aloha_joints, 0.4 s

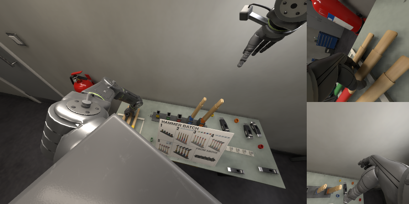R joints 117 16 -96 86 81 -81 71, 569 7 627, 0 0 -100, 100 0 0, 81, tips 13 -10 103, 18 89 104, 3 90 105, -11 90 102, -24 88 86. L joints 45 48 -108 57 77 -64 132, 297 452 33, -26 -27 -93, 44 -89 14, 21, tips 13 -16 105, 13 -62 106, 5 -37 62, -8 -34 55, -18 -33 50. Torso joints 895. Base. Head 39 55. Camera 111 47 834, 44 36 -82, 63 -78 0
[0.779, 0.837, -1.887, 1.002, 1.341, -1.111, 2.307, 0.26, 0.013, -0.016, 0.105, 0.013, -0.062, 0.106, 0.005, -0.037, 0.062, -0.008, -0.034, 0.055, -0.018, -0.033, 0.050, 2.048, 0.284, -1.673, 1.497, 1.418, -1.411, 1.233, 1.00, 0.013, -0.010, 0.103, 0.018, 0.089, 0.104, 0.003, 0.090, 0.105, -0.011, 0.090, 0.102, -0.024, 0.088, 0.086, 0.895, 0.000, 0.000, 0.000, 0.676, 0.965]

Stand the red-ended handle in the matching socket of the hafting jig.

[0.772, 0.828, -1.886, 0.988, 1.339, -1.105, 2.307, 0.01, 0.013, -0.022, 0.105, 0.013, -0.055, 0.106, 0.005, -0.037, 0.062, -0.008, -0.034, 0.055, -0.017, -0.032, 0.050, 2.048, 0.284, -1.673, 1.496, 1.418, -1.411, 1.233, 1.00, 0.013, -0.010, 0.103, 0.018, 0.089, 0.104, 0.003, 0.090, 0.105, -0.011, 0.090, 0.102, -0.024, 0.088, 0.086, 0.895, 0.000, 0.000, 0.000, 0.676, 0.965]
